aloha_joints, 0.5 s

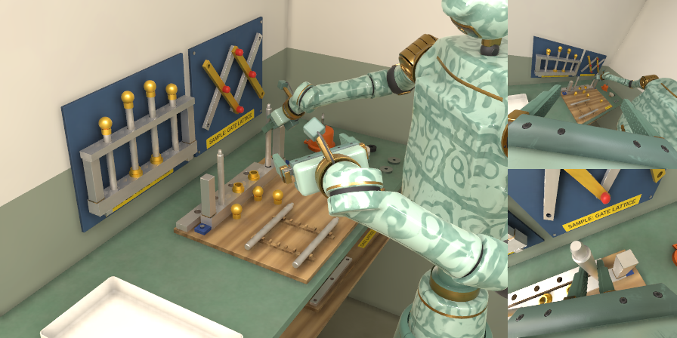R joints -34 54 26 110 37 -76 -89, 322 -641 196, 40 -59 -70, -83 -56 0, 18. L joints 68 49 -36 82 -72 98 -74, 483 203 565, -4 -98 -19, -98 0 20, 110. Torso joints 472. Base. Camera 806 1083 1057, -21 -84 -49, -97 25 0
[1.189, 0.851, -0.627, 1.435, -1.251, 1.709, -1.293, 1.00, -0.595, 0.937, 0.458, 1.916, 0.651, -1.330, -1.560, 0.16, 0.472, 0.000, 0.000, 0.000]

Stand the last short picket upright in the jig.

[1.189, 0.851, -0.627, 1.434, -1.251, 1.709, -1.293, 1.00, -0.584, 0.932, 0.431, 1.898, 0.624, -1.306, -1.557, 0.00, 0.472, 0.000, 0.000, 0.001]
